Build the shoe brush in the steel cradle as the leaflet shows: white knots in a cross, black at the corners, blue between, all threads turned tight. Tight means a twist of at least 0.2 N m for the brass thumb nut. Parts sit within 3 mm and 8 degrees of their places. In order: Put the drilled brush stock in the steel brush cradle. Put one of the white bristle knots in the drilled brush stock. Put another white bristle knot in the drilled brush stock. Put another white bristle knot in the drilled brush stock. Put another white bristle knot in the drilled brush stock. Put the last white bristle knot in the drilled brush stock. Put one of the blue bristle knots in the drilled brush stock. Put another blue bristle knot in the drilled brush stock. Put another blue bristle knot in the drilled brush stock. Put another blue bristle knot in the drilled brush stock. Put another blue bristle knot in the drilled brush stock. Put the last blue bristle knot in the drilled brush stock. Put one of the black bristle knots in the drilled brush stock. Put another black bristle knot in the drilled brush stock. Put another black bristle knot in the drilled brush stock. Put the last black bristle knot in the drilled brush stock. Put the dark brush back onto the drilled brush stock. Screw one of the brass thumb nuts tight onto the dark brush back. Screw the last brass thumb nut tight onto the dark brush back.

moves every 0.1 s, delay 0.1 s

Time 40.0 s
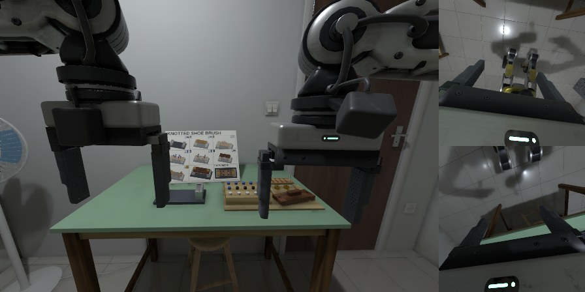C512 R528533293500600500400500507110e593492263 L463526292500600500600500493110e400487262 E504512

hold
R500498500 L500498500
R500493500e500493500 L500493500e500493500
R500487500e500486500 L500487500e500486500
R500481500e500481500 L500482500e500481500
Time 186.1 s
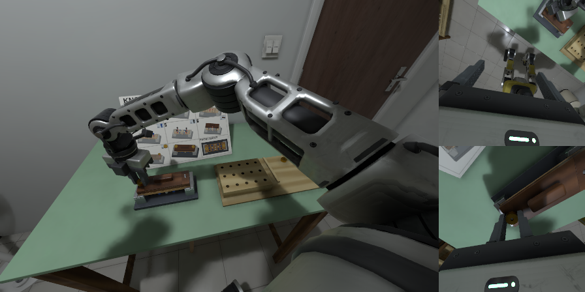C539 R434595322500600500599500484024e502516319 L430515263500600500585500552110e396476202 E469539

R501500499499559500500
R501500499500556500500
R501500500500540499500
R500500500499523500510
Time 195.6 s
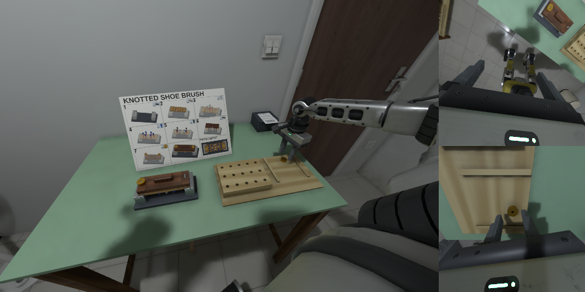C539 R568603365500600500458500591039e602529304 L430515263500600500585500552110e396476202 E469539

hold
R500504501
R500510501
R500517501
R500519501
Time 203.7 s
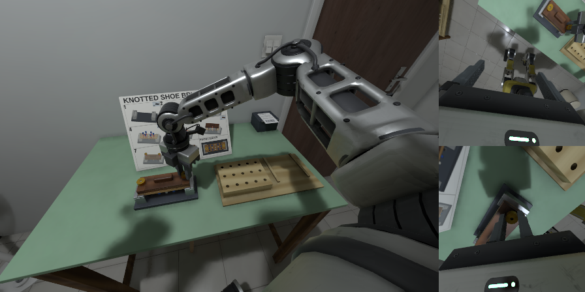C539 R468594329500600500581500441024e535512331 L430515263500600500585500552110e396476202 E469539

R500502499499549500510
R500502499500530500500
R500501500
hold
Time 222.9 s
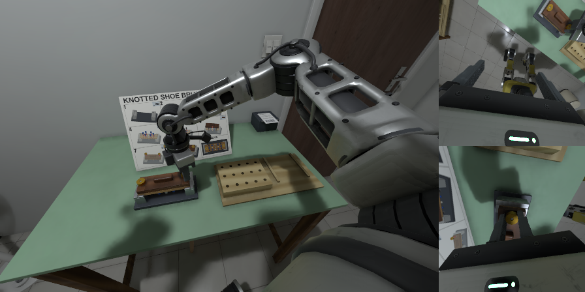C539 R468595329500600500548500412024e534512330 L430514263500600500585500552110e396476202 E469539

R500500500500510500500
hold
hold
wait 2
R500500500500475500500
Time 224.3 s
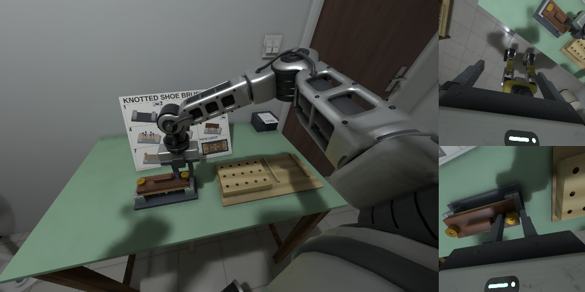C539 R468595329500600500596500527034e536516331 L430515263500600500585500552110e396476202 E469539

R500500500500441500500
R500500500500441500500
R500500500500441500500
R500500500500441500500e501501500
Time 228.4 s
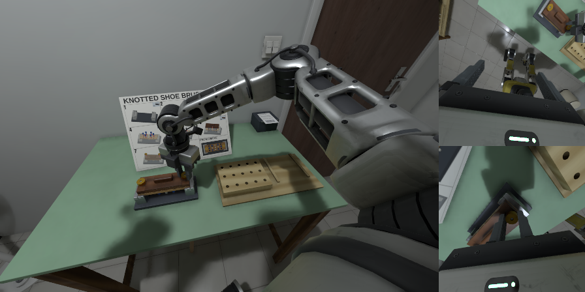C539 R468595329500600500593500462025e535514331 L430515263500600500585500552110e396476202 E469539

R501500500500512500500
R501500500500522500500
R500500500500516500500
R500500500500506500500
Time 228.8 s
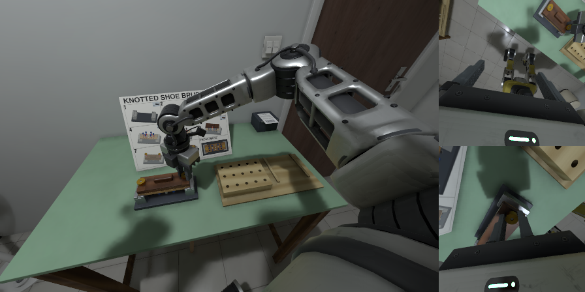C539 R468595329500600500584500445025e535514331 L430515263500600500585500552110e396476202 E469539

hold
hold
R500500500500512500500
R500500500500521500500
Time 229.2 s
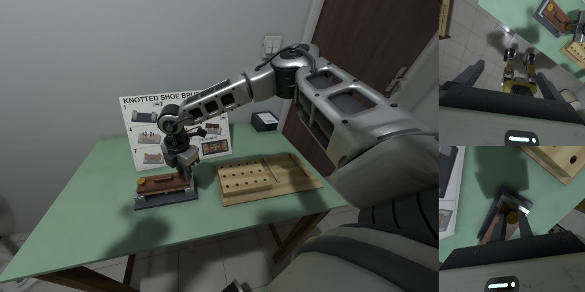C539 R468595329500600500582500443025e535514331 L430515263500600500585500552110e396476202 E469539

R500500500500515500500
R500500500500506500500
hold
hold
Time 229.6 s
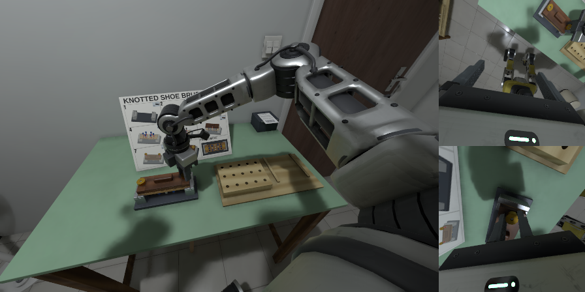C539 R468595329500600500569500428024e535513331 L430515263500600500585500552110e396476202 E469539

R500500500500501500521
hold
hold
hold
R500494500
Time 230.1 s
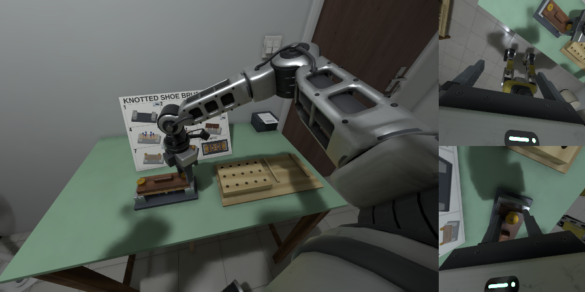C539 R468595329500600500569500428045e535513331 L430515263500600500585500552110e396476202 E469539

R500483500
R501471500500500500525
R504462500
R510458500
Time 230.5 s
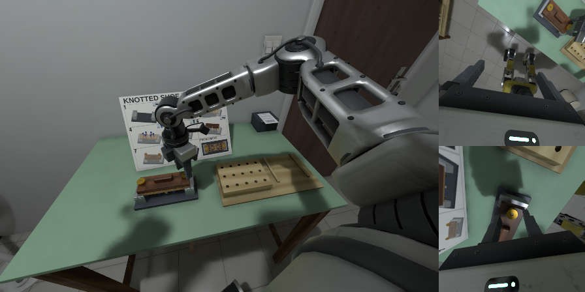C539 R468588329500600500569500427057e536510330 L430515263500600500585500552110e396476202 E469539

R516457500e520478493
R521460500
R524464500
R523472500
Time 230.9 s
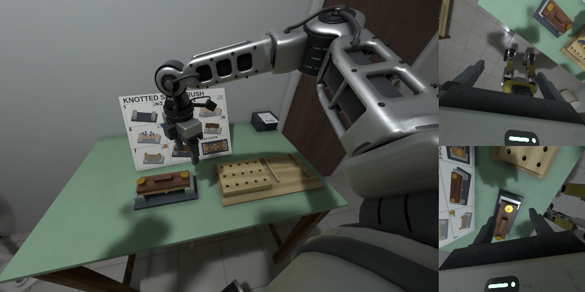C539 R474569329500600500569500427070e546501328 L430514263500600500585500552110e396476202 E469539

R519481500
R512489501
R505496501
hold
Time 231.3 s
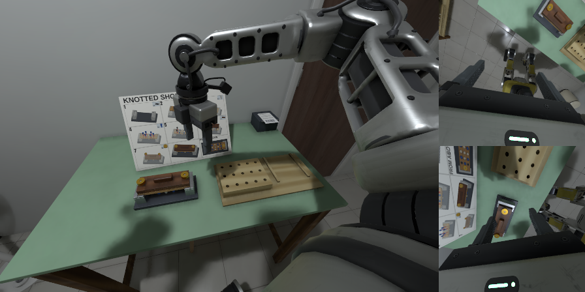C539 R482560330500600500569500427070e554498326 L430514263500600500585500552110e396476202 E469539

hold
hold
hold
hold
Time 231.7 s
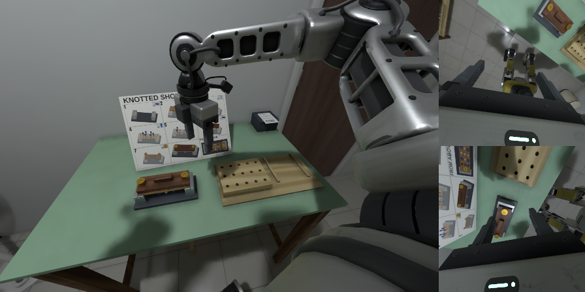C539 R483560330500600500569500427070e555498325 L430514263500600500585500552110e396476202 E469539

hold
hold
hold
hold
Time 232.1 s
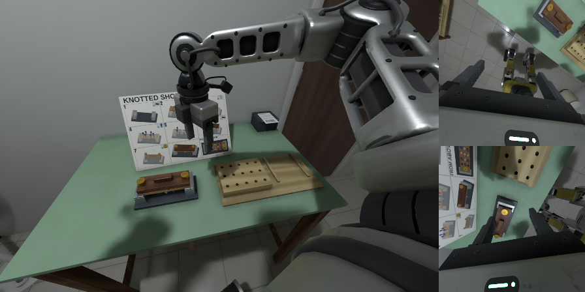C539 R483560330500600500569500427070e555498326 L430514263500600500585500552110e396476202 E469539

done
